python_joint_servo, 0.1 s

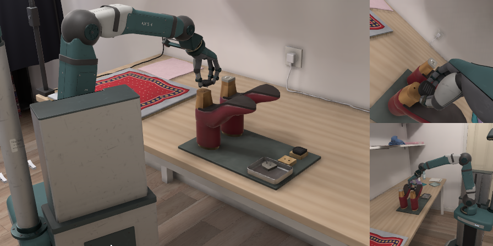R joints 73 4 103 36 0, 223 -498 250, 0 0 -100, 29 -96 0, 33, tips 15 22 124, 21 70 126, 4 71 125. Torso joints 490. Base. Camera -1161 279 852, 81 -40 -43, -46 -89 -4
arm.servo_j([1.282, 0.071, 1.806, 0.621, -0.006])
arm.gripper.move(0.033)
arm.move_thumb(0.015, 0.022, 0.124)
arm.move_index(0.021, 0.070, 0.126)
arm.move_middle(0.004, 0.071, 0.125)
torso.move(0.490)
base.move(0.000, 0.000, 0.000)

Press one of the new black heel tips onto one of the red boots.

arm.servo_j([1.259, 0.073, 1.815, 0.610, 0.000])
arm.gripper.move(0.019)
arm.move_thumb(0.017, 0.043, 0.119)
arm.move_index(0.020, 0.055, 0.121)
arm.move_middle(0.004, 0.063, 0.123)
